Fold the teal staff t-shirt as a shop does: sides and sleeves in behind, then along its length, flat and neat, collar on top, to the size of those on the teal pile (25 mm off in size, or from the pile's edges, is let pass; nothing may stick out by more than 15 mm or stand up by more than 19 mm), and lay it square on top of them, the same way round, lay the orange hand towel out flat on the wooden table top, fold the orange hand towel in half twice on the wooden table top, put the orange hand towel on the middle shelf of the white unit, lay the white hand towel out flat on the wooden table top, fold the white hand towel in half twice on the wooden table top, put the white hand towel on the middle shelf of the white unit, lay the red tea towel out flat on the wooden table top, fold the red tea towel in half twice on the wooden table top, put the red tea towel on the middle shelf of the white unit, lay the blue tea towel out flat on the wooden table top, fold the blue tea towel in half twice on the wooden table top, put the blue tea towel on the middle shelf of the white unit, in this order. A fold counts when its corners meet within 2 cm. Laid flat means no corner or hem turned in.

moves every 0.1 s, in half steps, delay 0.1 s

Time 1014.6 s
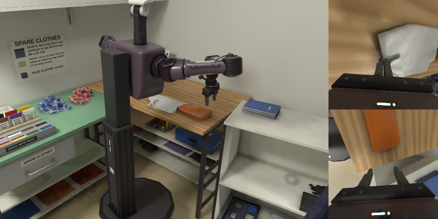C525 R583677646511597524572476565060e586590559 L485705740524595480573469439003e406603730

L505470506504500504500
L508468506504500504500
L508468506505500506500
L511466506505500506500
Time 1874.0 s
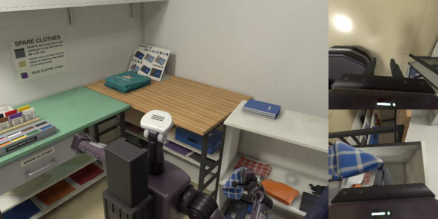C525 R622744565490517598495401516004e597757434 L471802571510599512563484576041e396703560

R517488504500470497500 L452528473493500507500
R517488504501470499500 L451528474494500505500
R515490502501470499500 L451530472494500505500
R515488502501470499500 L452528473494500505500
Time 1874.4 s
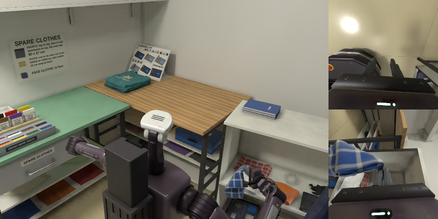C525 R626741566465516592490401514004e606748442 L460809564505600506563492577041e392701553

R517488504500470497500 L452528473494500505500
R515488505500470497500 L451528474494500505500e489494478
R514488504500470497500 L452528473494500505500e491496484
R510490502501476499500e531428558 L462522478494500505500
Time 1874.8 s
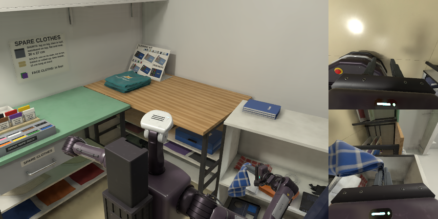C525 R629739567445516582486401510004e614734455 L449816558501600501564499577041e390699548

R510490502501484499500e520438541 L473516484
R507494499e510466523 L485508492499500501500e503494503
R501496499499498499500
R499500499
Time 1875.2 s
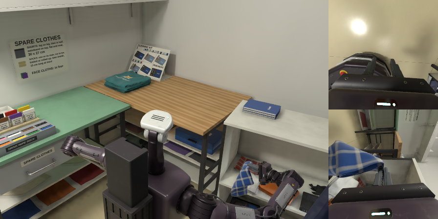C525 R630738568441516579485402510004e617726460 L447817557500600500564500577041e390697548

hold
hold
hold
L500500500
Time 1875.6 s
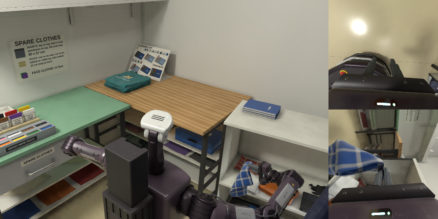C525 R630738568441517579485402510004e617726460 L447817557500600500564500577041e390698548

hold
L500500500
hold
hold
hold
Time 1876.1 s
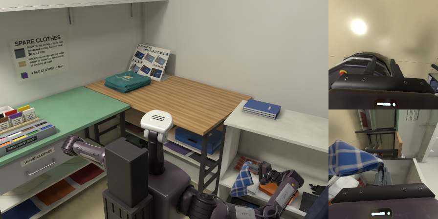C525 R630738568441517579485402510004e617726460 L447817557500600500564500577041e390698548

hold
hold
B505499500
B512498500
